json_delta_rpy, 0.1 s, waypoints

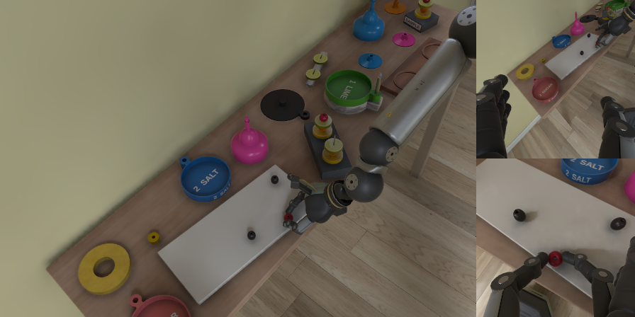R 540 -90 898, 59 26 -77, 44 -90 4, 17, tips 0 -19 145, 23 100 132, 0 16 147, -23 96 135. L 409 344 1121, 66 -54 -52, -74 -59 -32, 126, tips 0 76 145, 23 -74 147, 0 -74 147, -23 -74 147. Base. Camera 240 362 1816, 44 -44 -78, -78 -62 -9

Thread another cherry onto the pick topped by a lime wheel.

{"right": {"position": {"x": -1.2, "y": -13.6, "z": 45.5}, "rotation": {"roll": 0.1, "pitch": -0.1, "yaw": -0.4}, "grip": 0.01, "thumb": {"thumb_x": 0.0, "thumb_y": 3.3, "thumb_z": -0.9}, "index": {"index_x": 0.0, "index_y": -5.2, "index_z": 3.8}, "middle": {"middle_x": 0.0, "middle_y": -5.5, "middle_z": -1.4}, "ring": {"ring_x": 0.0, "ring_y": 2.0, "ring_z": -0.8}}, "left": {"position": {"x": -0.4, "y": -0.4, "z": 0.2}, "rotation": {"roll": 0.1, "pitch": -0.1, "yaw": 0.0}}, "base": {"forward": 0.0, "left": -0.1, "turn_left": 0.0}}
